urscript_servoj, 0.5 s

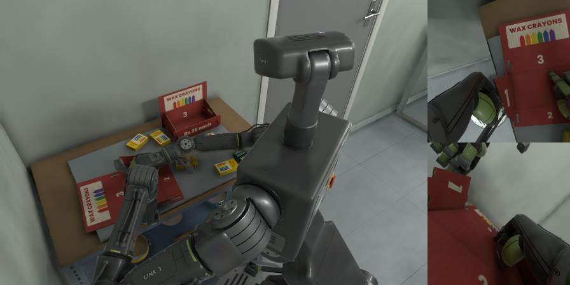R joints 33 21 -49 85 92 -23 -64, 532 58 21, 40 55 -73, 25 70 67, 0, tips 21 44 80, 19 53 126, 6 43 75, -10 41 66, -22 39 59. L joints 48 46 -57 127 62 -98 151, 382 121 61, 5 -67 -74, -18 -73 66, 0, tips 21 -44 80, 17 -47 124, 6 -44 74, -10 -40 66, -22 -38 60. Torso joints 404. Base. Camera -108 555 902, 39 -63 -67, -85 -53 0
servoj([0.5729, 0.3625, -0.8583, 1.4769, 1.5973, -0.4030, -1.1121]) # right
rq_move(255) # right
set_thumb([0.021, 0.044, 0.080]) # right
set_index([0.019, 0.053, 0.126]) # right
set_middle([0.006, 0.043, 0.075]) # right
set_ring([-0.010, 0.041, 0.066]) # right
set_little([-0.022, 0.039, 0.059]) # right
servoj([0.8407, 0.7993, -0.9866, 2.2117, 1.0764, -1.7177, 2.6439]) # left
rq_move(255) # left
set_thumb([0.021, -0.044, 0.080]) # left
set_index([0.017, -0.047, 0.124]) # left
set_middle([0.006, -0.044, 0.074]) # left
set_ring([-0.010, -0.040, 0.066]) # left
set_little([-0.022, -0.038, 0.060]) # left
set_torso([0.404])
set_base([0.000, 0.000, 0.0000])

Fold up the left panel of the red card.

servoj([0.5639, 0.3564, -0.8734, 1.4591, 1.5952, -0.4154, -1.1193]) # right
set_thumb([0.022, 0.045, 0.081]) # right
set_index([0.020, 0.032, 0.118]) # right
set_little([-0.022, 0.038, 0.060]) # right
servoj([0.9139, 0.6939, -0.9898, 2.0312, 1.0770, -1.7283, 2.5660]) # left
set_index([0.017, -0.048, 0.125]) # left
set_ring([-0.010, -0.040, 0.067]) # left
set_base([0.000, 0.000, 0.0010])
